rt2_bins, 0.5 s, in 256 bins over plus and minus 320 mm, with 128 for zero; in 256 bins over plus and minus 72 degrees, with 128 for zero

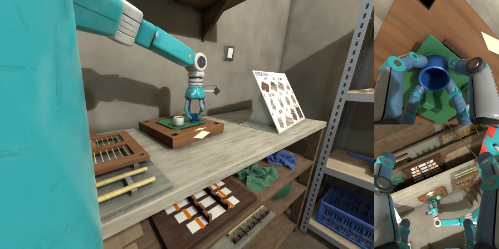R 368 -203 295, -15 62 -77, -39 68 62, 126, tips 0 -73 123, 72 0 123, 0 72 123, -72 0 123. L 514 565 73, 0 -1 -100, 0 -100 1, 35, tips 0 22 123, 26 0 122, 0 -26 123, -22 0 123. Base. Head 55 16. Camera 131 76 215, 55 79 -28, 82 -57 0

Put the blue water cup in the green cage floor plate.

0 128 128 128 128 128 128 0 128 128 128 128 128 128 128 128 128 128 128 128 128 128 128 128 128 128 147 128 133 128 133 128 129 128 123 129 123 128 129 128 128 128 128 128
